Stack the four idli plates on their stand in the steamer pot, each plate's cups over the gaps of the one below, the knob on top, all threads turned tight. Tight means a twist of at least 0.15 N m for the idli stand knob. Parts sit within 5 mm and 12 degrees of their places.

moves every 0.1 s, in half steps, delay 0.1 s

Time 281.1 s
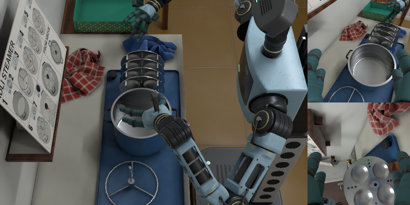C555 R476832577439526425514596522111t519434631i519566631m481566631r481434631e578784611 L491782445458553574589506546112t519566631i519434631m481434631r481566631e557810375

hold
hold
R502496499
hold
hold
R503498497
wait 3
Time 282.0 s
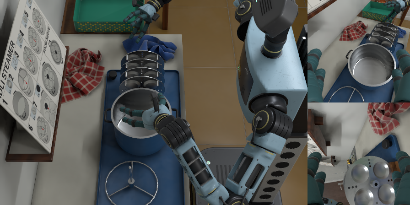C555 R476832577439526425514596522111t519434631i519566631m481566631r481434631e579784612 L491782445458553574589506546112t519566631i519434631m481434631r481566631e557810375

R511496497502494499500t500509500i500491500m500491500r500510500 L503512488500494498500t500490500i500510500m500510500r500490500
R520494495505488495500t500512500i500488500m500488500r500512500 L502526476499484498500t500488500i500512500m500512500r500488500
R531488491509478490500t500511500i500489500m500489500r500511500 L500546459498474493500t500489500i500511500m500511500r500489500
R540486487512470486500t500511499i500490499m500489499r500511499 L500562444496464493500t500489500i500511500m500511500r500489500
R549484485515464483500t500511500i500489500m500489500r500511500 L496574435496458491500t500489500i500511500m500511500r500489500
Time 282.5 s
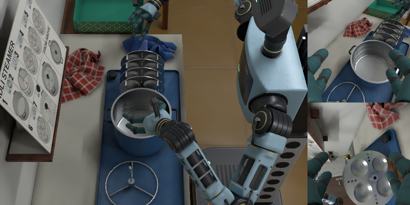C555 R482830576451533419516594529085t519450631i519552631m481551631r481449631e579782612 L491790437449555566580504559085t519550631i519448631m481448631r481552631e564813373

R551484484517462484500t500511500i500489500m500489500r500511500 L497580431497454489500t500489500i500511500m500511500r500489500e575530490
R551486484515462483500t500512500i500488500m500488500r500512500 L495582429495454488500t500489500i500511500m500511500r500489500e571530497
R547488485514464485500t500512500i500489500m500489500r500511500 L497582431495454488500t500489500i500511500m500511500r500489500
R538490489512472486500t500505500i500490500m500490500r500510500 L496580433495454488500t500489500i500511500m500511500r500489500
R527492492509480490500t500504500i500495500m500495500r500505500 L497574437494456490500t500490500i500511500m500511500r500489500
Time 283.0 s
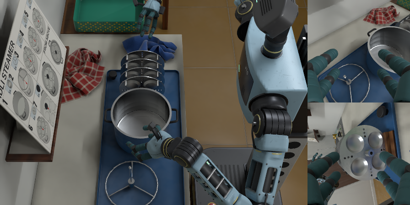C555 R491828573474545415517589542056t519465631i519537631m481537631r481463631e579782612 L489806424436560547560500580055t519534631i519463632m481463632r481537632e580819372

R517494496t500501500i500499500m500499500r500501500 L497558448496464493500t500495500i500505500m500505500r500495500
Rt500508499i500491499m500491499r500509499 L499542463497474495500t500497500i500505500m500505500r500495500
R504498499500496500500t500501500i500499500m500499500r500501500 L500524477497486495500t500496499i500505499m500505499r500495499
R502498499500498500500t500507499i500488498m500488498r500512498 Lt500490498i500514497m500514497r500486497
Rt500497500i500502500m500502500r500498500 Lt500500499i500502500m500502500r500498500
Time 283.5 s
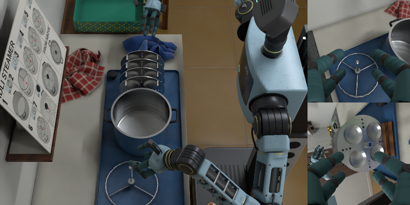C555 R493828573480547414517588544041t519471631i519529631m481528631r481472631e578782612 L488815416431564534545500590031t519523630i519476630m481476630r481524630e586821373

L502500499500498500500t500503500
Lt500505501
hold
Ri500501500 Li500499500m500499500
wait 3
L504498499
hold
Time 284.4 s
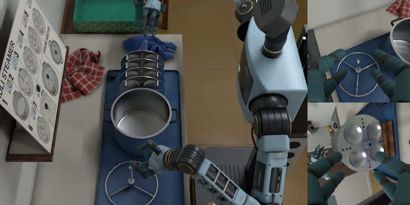C555 R493828572480547414517588544050t519467631i519533631m481533631r481467631e578782612 L488815416431564533544500590040t519528631i519472631m481472631r481528631e586821373

hold
hold
L495514503t500494500i500505500m500505500r500494500
L488530505t500490500
L479550509t500495500i500505500m500505500
L472562512t500495500i500505500m500505500r500494500e498520516
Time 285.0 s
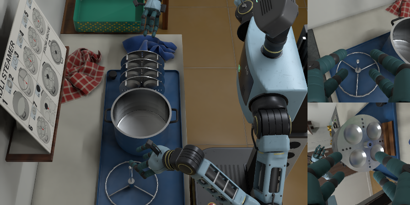C555 R493828572480547414517588544050t519467631i519533631m481533631r481467631e578782612 L487818417431564534544500590029t519521631i519476631m481476631r481523631e586822374

L472564514500502500500i500505500m500505500e495522519
L472560512t500495499i500506498m500506498r500494498
L476548513t500499500i500503500m500503500r500498500
L477536511
L479526511
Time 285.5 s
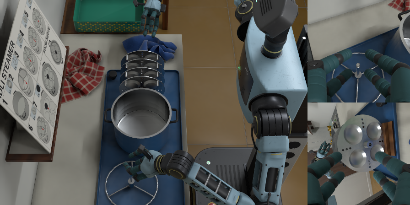C555 R493828572480547414517588544050t519467631i519533631m481533631r481467631e578782612 L481831420432565534545500589019t519518631i519482631m481482631r481517631e584826377

L481520510
hold
L496504501
hold
L502500499t500495500i500505500m500505500r500494500
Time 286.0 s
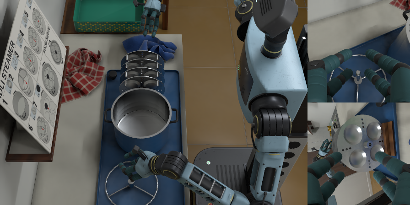C555 R493828572480547414517588544050t519467631i519533631m481533631r481467631e578782612 L478834421432564534545500589019t519518631i519482631m481482631r481518631e582826378

hold
Lt500495500i500505500m500505500r500494500
Lt500495500i500505500m500505500r500494500
Lt500495500i500505500m500505500r500494500
Lt500495500i500505500m500505500r500494500
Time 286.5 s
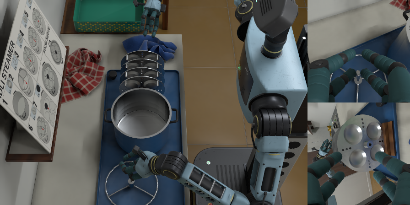C555 R493828573480547414517588544050t519467631i519533631m481533631r481467631e578782612 L478834421432564534545500589005t519510631i519489631m481488631r481510632e583826378

Lt500495500i500505500m500501500r500499500
Lt500495500i500505500m500500499
Lt500497498i500505497m500508496r500492496
Lt500493496i500513493m500517493r500483492
Lt500499498i500504497m500508497r500492497
Lm500506498
hold
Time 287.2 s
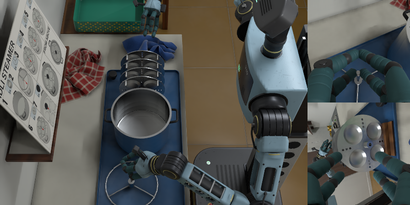C555 R493828573480547414517588544050t519467631i519533631m481533631r481467631e578782612 L478834421432564534545500589000t519507630i519493630m481489632r481509632e583826378

Li500503499
Lm500507498
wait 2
L502488499
L502472499
L502444499
L502420499
L500394498e448474487
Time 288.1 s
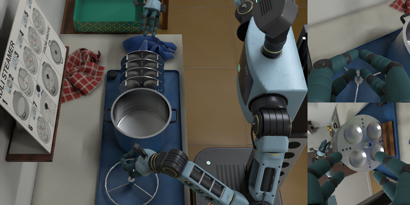C555 R493828572480547414517588544050t519467631i519533631m481533631r481467631e578782612 L478826421432565534545500590000t519507630i519493630m481489632r481509632e580824376

L502378500m500507497e435466488
L502368500e427458488
L502366499500498500500e425448487
L502376499e428446490
L502390500e435450496
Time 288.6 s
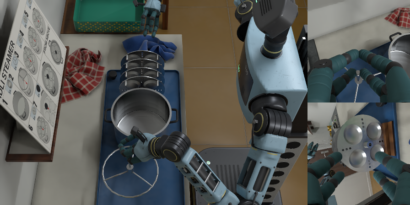C555 R493828572480547414517588544050t519467631i519533631m481533631r481467631e578782612 L478798421431565533544500590000t519507630i519493630m481489632r481509632e565815374

L503416503
L504442509
L507468520502498500500
L508486533
L511494548
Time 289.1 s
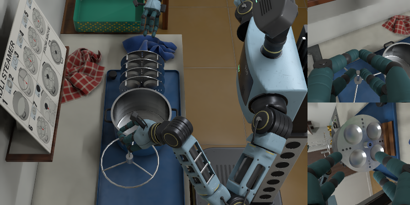C555 R493828572480547414517588544050t519467631i519533631m481533631r481467631e578782612 L478788424431565533543500590000t519507630i519493630m481489632r481509632e557809374

L513498563
L515498578
L518498593e450502541
L519498604500498502500e441502553
L521498613
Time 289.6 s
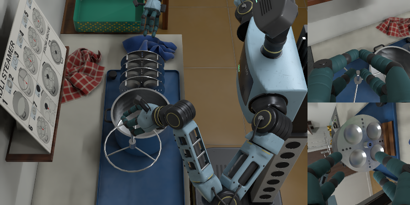C555 R493828572480547414517588544050t519467631i519533631m481533631r481467631e578782612 L481788441431565532542500591000t519507630i519493630m481489632r481509632e548809381

L523498615
L523498615502500500500e439480561
L523498607e447474555
L521498596e453466546
L518500583502500500500e462464538
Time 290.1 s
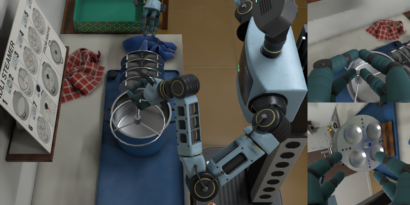C555 R493828573480547414517588544050t519467631i519533631m481533631r481467631e578782612 L485788467430564531541501591000t519507630i519493630m481489632r481509632e535805393

L515502570e467466531
L512510552e479472519
L509516537e487480509
L507522522e498492501
L505522512
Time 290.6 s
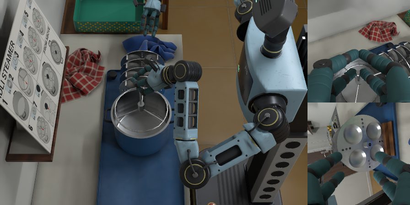C555 R493828573480547414517588544050t519467631i519533631m481533631r481467631e578782612 L486791477430564531541500591000t519507630i519493630m481489632r481509632e531799397

L505516503500500500500
R502500499 L504510499
hold
hold
hold
